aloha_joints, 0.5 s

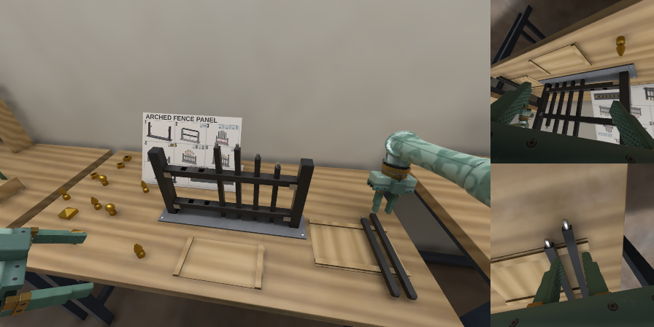R joints 88 59 -88 48 131 -112 -132, 499 -556 79, -24 10 -97, -38 -92 0, 28. L joints 67 81 -57 129 119 -57 -12, 448 223 215, 29 -65 -70, 92 40 0, 110. Torso joints 232. Base. Head -14 36. Camera 198 -22 562, 79 -20 -58, -25 -97 0
[1.163, 1.416, -1.002, 2.244, 2.069, -0.993, -0.217, 1.00, 1.537, 1.030, -1.539, 0.842, 2.287, -1.955, -2.311, 0.26, 0.232, 0.000, 0.000, 0.000, -0.250, 0.620]

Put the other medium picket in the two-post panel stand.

[1.163, 1.416, -1.002, 2.245, 2.068, -0.993, -0.216, 1.00, 1.483, 1.028, -1.530, 0.847, 2.257, -1.888, -2.342, 0.26, 0.232, 0.000, 0.000, 0.000, -0.250, 0.620]
